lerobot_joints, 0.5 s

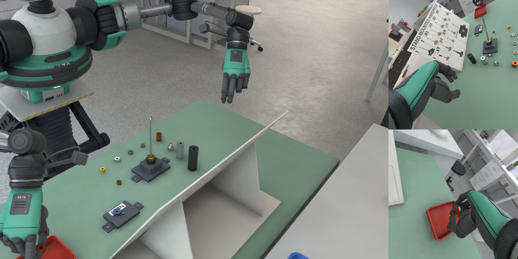R joints 94 65 -91 103 -132 81 -89, 573 -361 52, 6 2 -100, 67 -74 3, 5, tips 17 32 106, 19 60 109, 6 45 63, -10 43 56, -22 42 51. L joints 119 63 -103 88 119 -63 -34, 566 263 175, 0 -1 -100, -58 81 -1, 27, tips 15 -26 124, 24 -68 126, 7 -67 125, -10 -40 66, -22 -39 60. Torso joints 219. Base. Camera 1066 -528 656, -51 66 -55, 76 64 6
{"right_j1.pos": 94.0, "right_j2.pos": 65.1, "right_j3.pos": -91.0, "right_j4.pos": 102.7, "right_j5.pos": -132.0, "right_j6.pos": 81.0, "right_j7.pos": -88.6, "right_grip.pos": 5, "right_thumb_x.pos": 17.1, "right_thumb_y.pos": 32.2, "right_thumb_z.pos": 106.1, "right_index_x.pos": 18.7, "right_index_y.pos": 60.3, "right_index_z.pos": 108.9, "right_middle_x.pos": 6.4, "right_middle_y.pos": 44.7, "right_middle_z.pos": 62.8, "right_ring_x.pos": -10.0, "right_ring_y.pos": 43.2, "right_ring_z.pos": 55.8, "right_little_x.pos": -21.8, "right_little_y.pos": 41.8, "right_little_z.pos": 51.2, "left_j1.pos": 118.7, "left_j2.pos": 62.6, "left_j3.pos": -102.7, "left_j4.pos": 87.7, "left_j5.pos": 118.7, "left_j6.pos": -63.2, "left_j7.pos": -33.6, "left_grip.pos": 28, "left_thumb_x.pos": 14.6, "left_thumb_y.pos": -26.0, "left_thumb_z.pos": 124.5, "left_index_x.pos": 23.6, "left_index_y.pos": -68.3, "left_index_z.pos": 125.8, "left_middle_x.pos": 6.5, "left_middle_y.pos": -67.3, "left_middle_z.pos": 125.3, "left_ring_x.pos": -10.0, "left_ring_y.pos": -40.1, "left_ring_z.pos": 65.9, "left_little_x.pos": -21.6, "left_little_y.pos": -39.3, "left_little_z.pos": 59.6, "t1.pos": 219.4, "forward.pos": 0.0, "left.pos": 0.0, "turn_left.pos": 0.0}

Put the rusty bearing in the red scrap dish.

{"right_j1.pos": 93.6, "right_j2.pos": 64.7, "right_j3.pos": -91.1, "right_j4.pos": 101.5, "right_j5.pos": -132.7, "right_j6.pos": 81.8, "right_j7.pos": -87.2, "right_grip.pos": 0, "right_thumb_x.pos": 17.7, "right_thumb_y.pos": 36.9, "right_thumb_z.pos": 104.0, "right_index_x.pos": 20.0, "right_index_y.pos": 51.4, "right_index_z.pos": 104.3, "right_middle_x.pos": 6.4, "right_middle_y.pos": 44.7, "right_middle_z.pos": 62.7, "right_ring_x.pos": -10.1, "right_ring_y.pos": 43.5, "right_ring_z.pos": 55.6, "right_little_x.pos": -21.2, "right_little_y.pos": 40.9, "right_little_z.pos": 52.0, "left_j1.pos": 118.7, "left_j2.pos": 62.6, "left_j3.pos": -102.7, "left_j4.pos": 87.7, "left_j5.pos": 118.7, "left_j6.pos": -63.2, "left_j7.pos": -33.6, "left_grip.pos": 28, "left_thumb_x.pos": 14.7, "left_thumb_y.pos": -25.8, "left_thumb_z.pos": 124.5, "left_index_x.pos": 23.6, "left_index_y.pos": -67.8, "left_index_z.pos": 125.8, "left_middle_x.pos": 6.5, "left_middle_y.pos": -67.4, "left_middle_z.pos": 125.3, "left_ring_x.pos": -10.0, "left_ring_y.pos": -40.1, "left_ring_z.pos": 66.1, "left_little_x.pos": -21.4, "left_little_y.pos": -39.3, "left_little_z.pos": 59.6, "t1.pos": 219.4, "forward.pos": 0.0, "left.pos": -0.1, "turn_left.pos": 0.0}
